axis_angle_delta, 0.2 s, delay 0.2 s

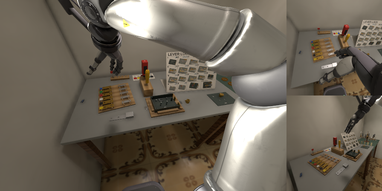R 453 70 1167, 8 60 -80, 74 -57 -35, 81, tips 13 -10 103, 18 89 104, 3 90 105, -11 90 102. Base. Camera 132 -15 1329, 72 -13 -68, -17 -98 0

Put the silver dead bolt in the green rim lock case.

position: 1.8 0.2 0.4; rotation: 0.58 0.27 -0.77 43.2
